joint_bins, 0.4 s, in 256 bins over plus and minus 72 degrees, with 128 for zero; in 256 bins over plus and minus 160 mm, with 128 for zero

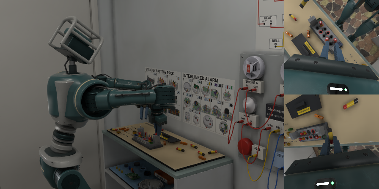R joints 100 52 -109 121 -95 59 -110, 419 -142 119, 17 26 -95, 2 -97 -26, 13. L joints 86 32 -92 76 -54 84 -101, 465 86 145, -41 -46 -78, -64 76 -11, 18. Torso joints 400. Base. Camera -473 -1561 646, 48 85 -19, 87 -50 -3

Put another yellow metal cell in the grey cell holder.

118 112 142 88 186 144 121 0 131 141 127 145 115 116 134 41 129 128 128 128
